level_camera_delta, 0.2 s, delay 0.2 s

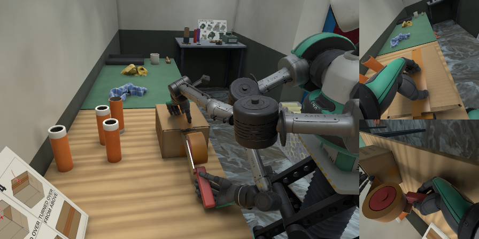R 90 530 606, -87 -22 45, -2 91 41, 16, tips 18 33 124, 21 63 125, 4 64 125, -12 57 120, -28 60 109. L 39 447 885, 29 94 17, 40 5 -92, 63, tips 16 -9 124, 21 -86 126, 4 -89 125, -10 -89 121, -28 -89 109. Base. Camera 599, 2 47 88, 100 -4 0

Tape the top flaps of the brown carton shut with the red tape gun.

R496505500490501498484t507538481i499480492m501490496r501492496l501499500 L501513495496500497499t499502500i500500500m500506500r496506502l500500500 B500500500
